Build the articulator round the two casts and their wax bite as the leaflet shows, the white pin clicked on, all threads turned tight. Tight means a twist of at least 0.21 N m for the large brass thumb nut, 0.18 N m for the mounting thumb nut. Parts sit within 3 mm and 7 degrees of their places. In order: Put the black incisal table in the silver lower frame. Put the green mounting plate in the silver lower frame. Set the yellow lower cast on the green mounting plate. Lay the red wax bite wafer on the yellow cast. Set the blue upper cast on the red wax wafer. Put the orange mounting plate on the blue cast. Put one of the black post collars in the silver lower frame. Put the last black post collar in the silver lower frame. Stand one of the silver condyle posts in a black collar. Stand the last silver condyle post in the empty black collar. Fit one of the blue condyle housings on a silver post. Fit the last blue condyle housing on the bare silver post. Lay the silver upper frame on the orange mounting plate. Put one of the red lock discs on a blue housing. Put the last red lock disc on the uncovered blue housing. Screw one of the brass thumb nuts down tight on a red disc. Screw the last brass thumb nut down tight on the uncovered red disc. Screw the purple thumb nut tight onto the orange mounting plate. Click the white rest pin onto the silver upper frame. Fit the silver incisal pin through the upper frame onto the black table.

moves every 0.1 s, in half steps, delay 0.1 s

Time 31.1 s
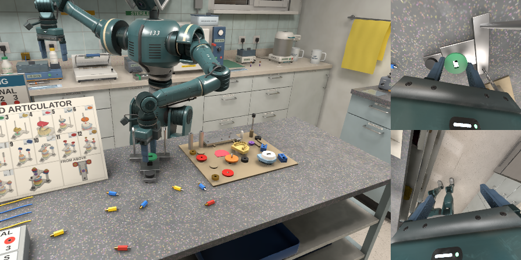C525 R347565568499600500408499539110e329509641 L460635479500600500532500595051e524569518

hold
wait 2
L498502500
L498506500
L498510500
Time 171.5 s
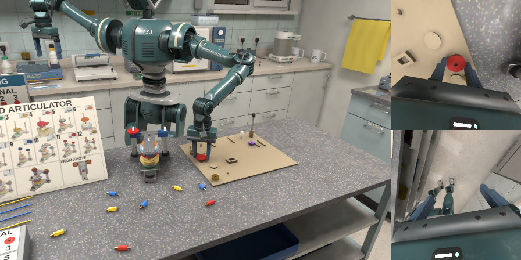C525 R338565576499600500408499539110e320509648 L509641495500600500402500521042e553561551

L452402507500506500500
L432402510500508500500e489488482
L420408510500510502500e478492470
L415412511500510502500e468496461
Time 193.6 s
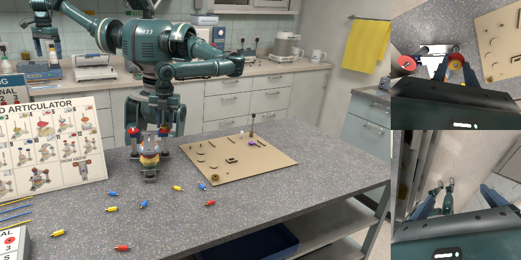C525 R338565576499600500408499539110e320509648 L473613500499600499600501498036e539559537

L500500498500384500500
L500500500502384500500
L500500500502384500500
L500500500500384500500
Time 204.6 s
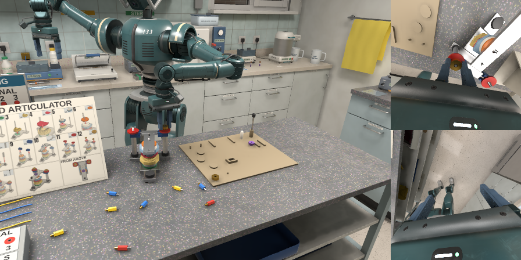C525 R338565576499600500408499539110e320509648 L473613499499600500405499470025e539561537

L500502502500616500500
L502502502500618502500
L502502502500616502500
L502502502500616500500
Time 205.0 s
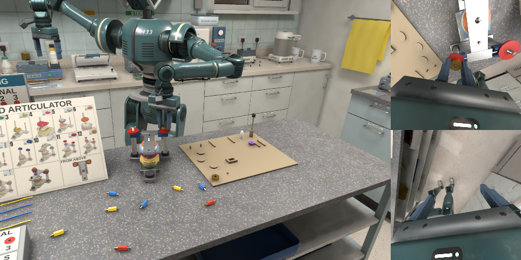C525 R338565576499600500408500539110e320509648 L473613499499600500409499542025e539561537

L502502502500616500500
L502502502500616500500
L502502502500616500500e502492500
L502502500500616500500
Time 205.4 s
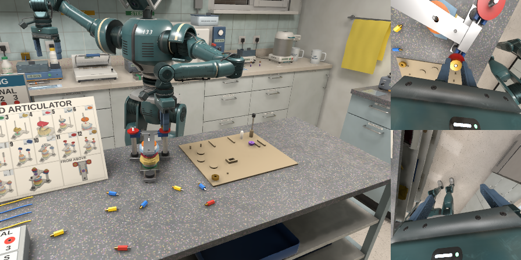C525 R337565576499600500408500539110e320509648 L472613500499600500482500598025e539560537

L502502500500616502500
L502502500500616502500
L502502500498616500500
L502502500498616500500
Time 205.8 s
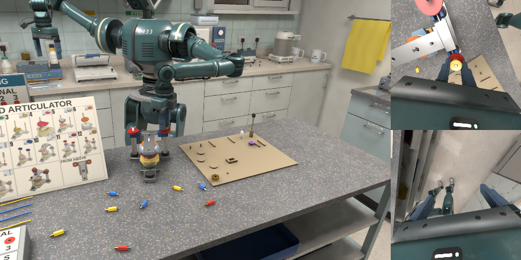C525 R338565576499600500408500539110e320509648 L472613500499600500553501585025e539559537

L502502500500616500500
L502502500500616500500
L502502500500616500500
L502502500500614500500e502494500
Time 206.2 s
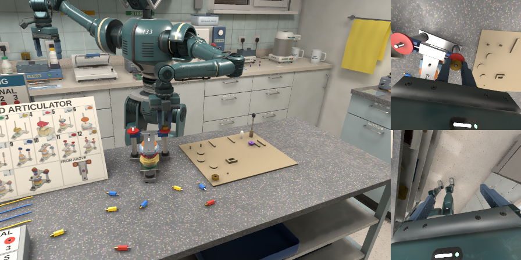C525 R338565576499600500408500539110e320509648 L473613500499600499599501516025e539559537

L500502500500616502500
L500502500500608502500
L500502500500568500500
L500502500500526500511
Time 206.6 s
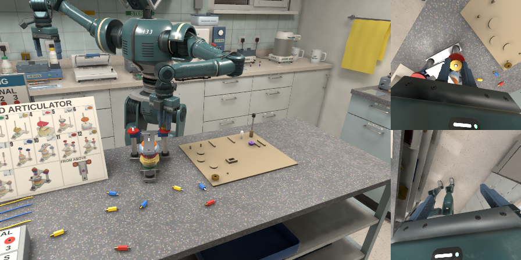C525 R338565576499600500408500539110e320509648 L473613500499600499579501439025e539559537

hold
L500502500
hold
L500500500500492500500
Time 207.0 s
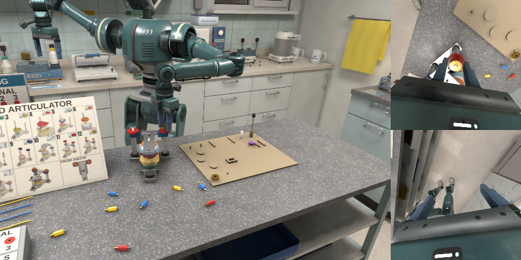C525 R338565576499600500408500539110e320509648 L473614500499600500571500430036e539559537

L500498500500452500500
L500498500500408500500
L500498500500388500500e502494500
L500500500500384500500
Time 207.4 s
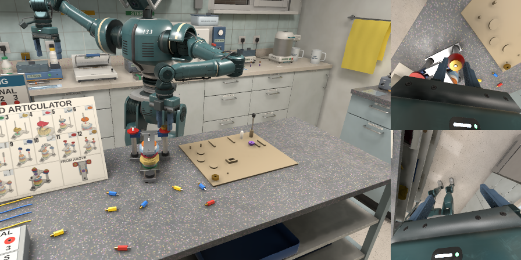C525 R338565576499600500408499539110e320509648 L473613500499600499595501467036e540559537

L500500500500382500500
L500500500500382500500
L500500500500382500500
L500500500502382500500
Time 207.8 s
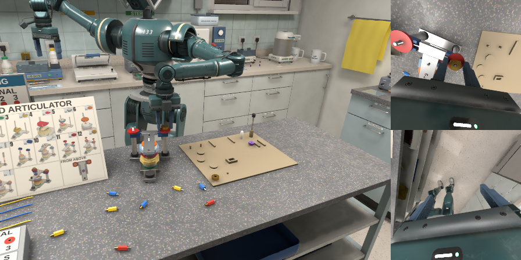C525 R338565576499600500408499539110e320509648 L473613500499600499592501540036e540559537

L500500500502382500500
L500500500500384500500
L498500500500384500500
L500500500500382500500e500498500
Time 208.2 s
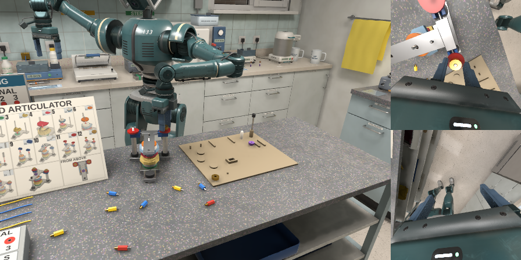C525 R338565576499600500408499539110e320509648 L473613500499600500529501596036e539560537

L500500500500382500500
L500500500500384500500
L500500500500382500500
L500500500500382500500
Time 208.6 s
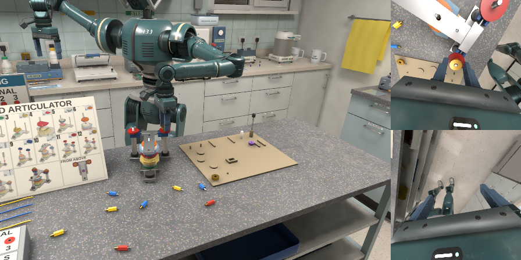C525 R338565576499600500408499539110e320509648 L473613500499600499447500585036e539560537

L500500500500382500500
L500500500502384500500
L500500500502382500500e496498497
L500500500500382500500
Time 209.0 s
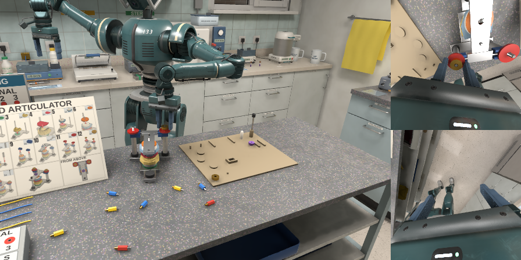C525 R338565576499600500408500539110e320509648 L473613500498600499401499515036e539561537

L500500500500384500500
L500500500502390500500
L500500500502430500500
hold
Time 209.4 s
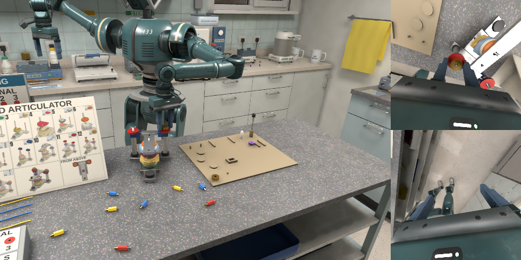C525 R338565576499600500408500539110e320509648 L473613500498600499427498432036e539562537

L500500500500496498500
hold
hold
L500500500500500500464
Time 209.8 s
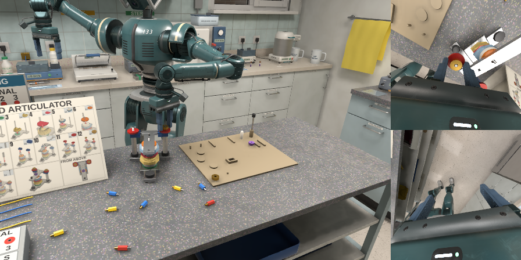C525 R338565576499600500408500539110e320509648 L473613500499600500430499428036e539562537

hold
hold
hold
L500500502500510500500
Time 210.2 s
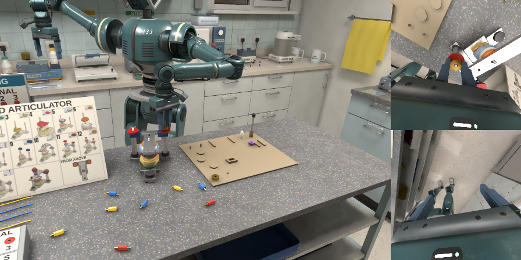C525 R338565576499600500408500539110e320509648 L473613500499600500431499428025e539562537

L500502502500550500500
L500502502500594500500
L500502502500616500500
L500502502500622502500e502494500
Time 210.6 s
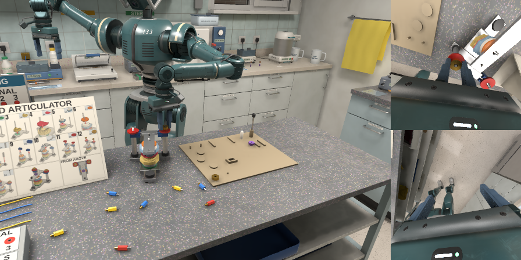C525 R338565576499600500408500539110e320509648 L473613500499600500410499456025e539562537

L502502502500622502500
L502502502500622502500
L502502502500620502500
L500502502500622502500
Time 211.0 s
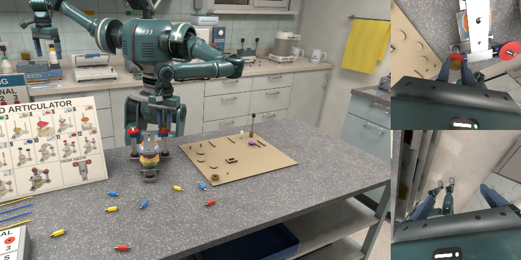C525 R337565576499600500408500539110e320509648 L473613500499600499409499541025e539561537

L502502502500622500500e502492500
L502502502500622500500
L502502500500622500500
L502502500500622500500
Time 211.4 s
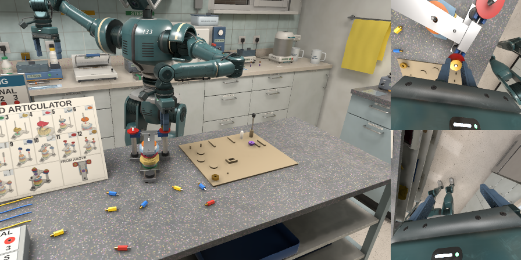C525 R338565576499600500408499539110e320509648 L473613500499600499474500597025e539560537

L502502500500622500500
L502502500500616502500
L502502500500594502500
L502502500500572500500
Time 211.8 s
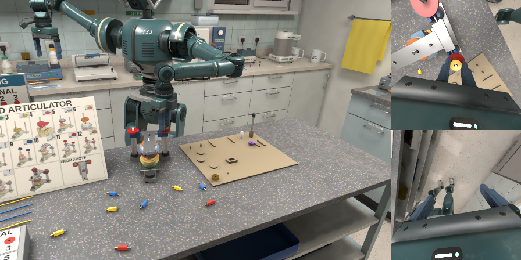C525 R337565576499600500408500539110e320509648 L473614500499600500564501576025e539560537

L502502500500560500500
L502502500500554500500
L502502500500536500500
hold
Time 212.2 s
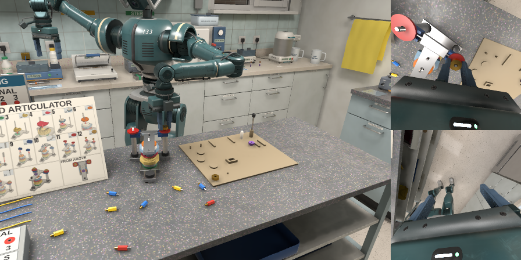C525 R337565576499600500408500539110e320509648 L473614500499600500588501547025e539560537

hold
hold
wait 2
L502502500500502500513
hold
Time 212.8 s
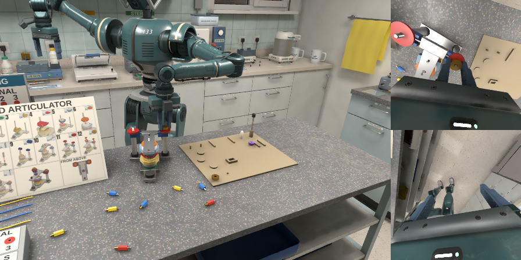C525 R337565576499600500408500539110e320509648 L473614500499600500591501542025e539560537

hold
L498500500
hold
hold
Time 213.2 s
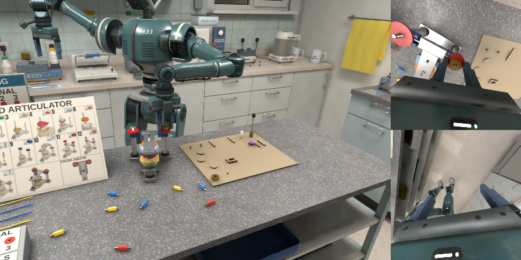C525 R338565576499600500408500539110e320509648 L473614500499600500591501541038e539560537

hold
L500468500500498500500
L502436498500496500500e504472499
L509432493500486500500e502474498
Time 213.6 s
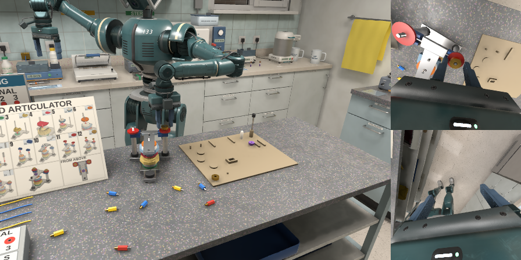C525 R338565576499600500408499539110e320509648 L473607500499600500591501542038e539557537

L518452487500472500503e506486503
L530482474500454500500e511492508
L544506466500436500500
L553522462500422500500
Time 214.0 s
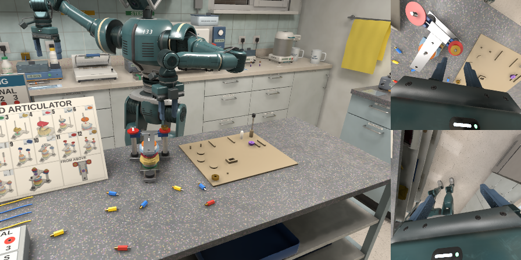C525 R338565576499600500408500539110e320509648 L478602496499600499577501564041e541555537

L557528458500416500500
L560532455500412498500
L560532453500410498500
L560530455500410500500
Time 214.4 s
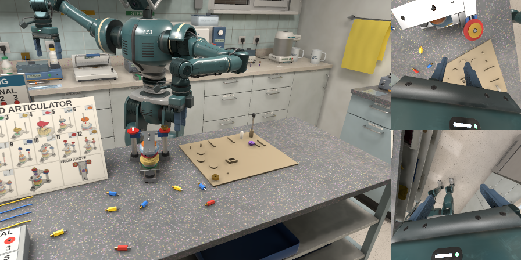C525 R338565576499600500408500539110e320509648 L490608487499600500525500597041e543556540

L560528455498410500500
L560530455498410498500
L559530457500412498500
L559532457500412498500
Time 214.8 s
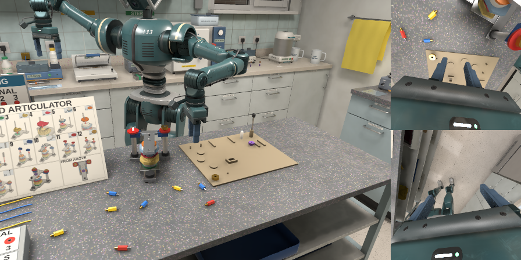C525 R338565576499600500408500539110e320509648 L502614477499600500460500592041e544557541

L560530455498412498500
L555528458498416498500
L553528462498422500500
L544532466498434500500
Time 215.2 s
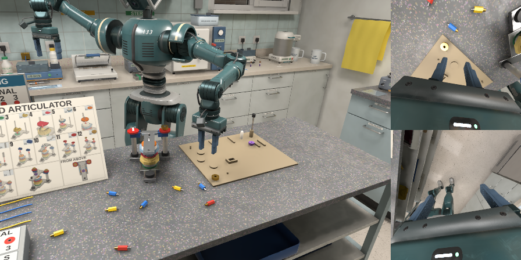C525 R338565576499600500408500539110e320509648 L516621467499600500410499545041e540560538

L535540473498448498500
L523556481498464498500
L514566490500480500500
L505558497500492500500
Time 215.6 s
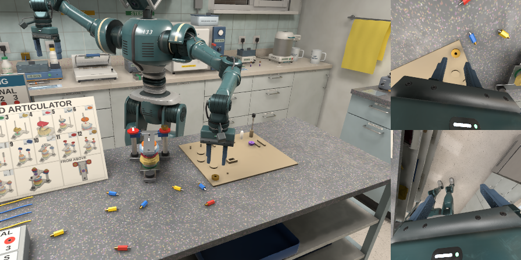C525 R338565576499600500408500539110e320509648 L521630462500600500402500518041e537563536

L502540500
L502520500
hold
L498500500
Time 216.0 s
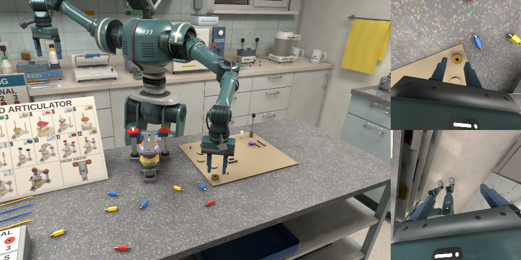C525 R338565576499600500408500539110e320509648 L521638462500600500401500516041e534567535

hold
hold
L496512497
L495524495500498500500
L494532497
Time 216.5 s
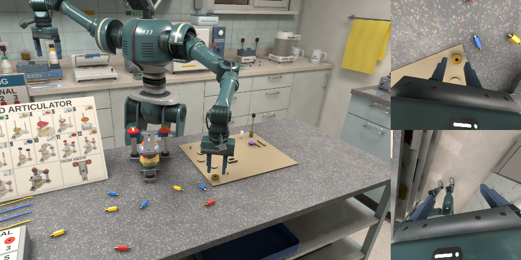C525 R338565576499600500408500539110e320509648 L521638462500600500401500516041e534567535

L498530500
L500518500
hold
hold
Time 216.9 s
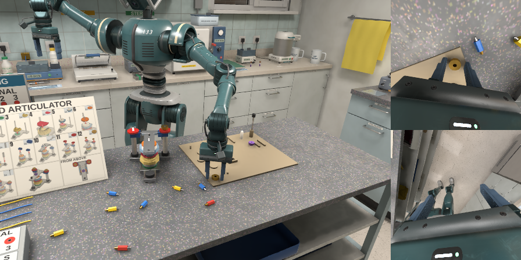C525 R338565576499600500408499539110e320509648 L520644462500600500401500515041e531570534

hold
L500500500500500500460
hold
hold
hold
